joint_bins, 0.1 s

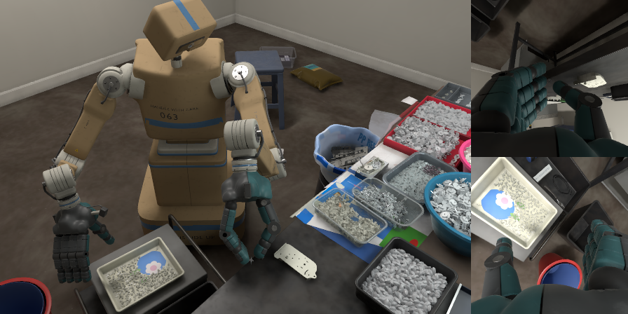R joints 42 37 111 46 -101 41, 647 -252 488, 34 23 -91, 92 -26 28, 156, tips 0 -96 181, 43 93 184, 14 93 184, -14 93 184, -43 93 184. L joints 80 27 91 15 -108 -72, 826 229 750, 66 6 -75, -4 100 4, 12, tips 0 21 181, 43 -17 183, 14 -17 183, -14 -17 183, -43 -17 183. Torso joints 87. Camera 1357 188 1457, -78 1 -63, 1 100 0

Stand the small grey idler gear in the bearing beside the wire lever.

128 128 128 128 128 128 255 128 128 128 128 128 128 128 128 128 128 128 128 128 128 128 128 127 128 127 129 128 20 128 128 128 128 128 128 128 128 128 128 128 128 128 128 128 128
